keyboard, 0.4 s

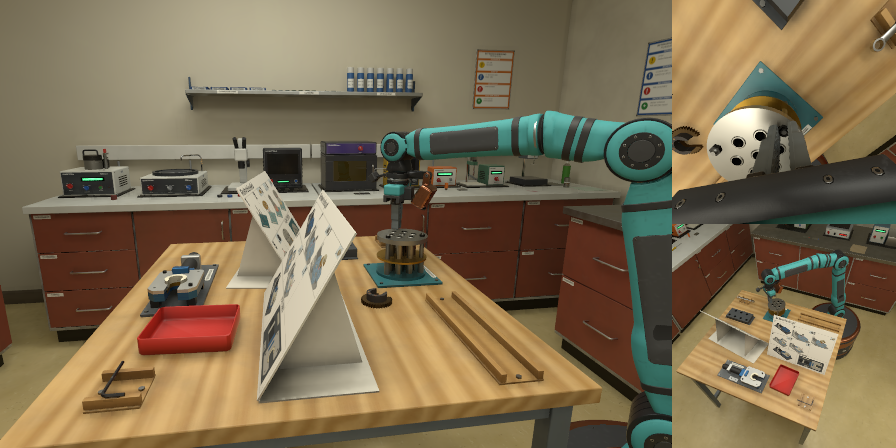R 177 276 1154, 0 100 0, 45 0 89, 12. Base. Camera 1262, 0 23 97, 100 0 0

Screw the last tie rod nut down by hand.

> z15
